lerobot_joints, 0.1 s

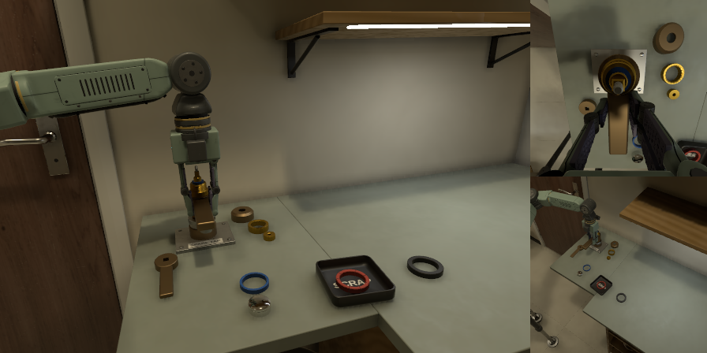R joints -41 105 80 107 73 95 -82, 676 -116 96, 1 1 -100, 24 -97 0, 31. Torso joints 581. Camera 86 -233 339, 95 -1 -31, -3 -100 -4
{"j1.pos": -41.3, "j2.pos": 105.1, "j3.pos": 79.6, "j4.pos": 107.2, "j5.pos": 73.1, "j6.pos": 95.3, "j7.pos": -82.1, "grip.pos": 26, "t1.pos": 580.7}

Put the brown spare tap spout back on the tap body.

{"j1.pos": -41.3, "j2.pos": 104.7, "j3.pos": 80.3, "j4.pos": 107.7, "j5.pos": 73.7, "j6.pos": 94.6, "j7.pos": -82.3, "grip.pos": 34, "t1.pos": 580.8}
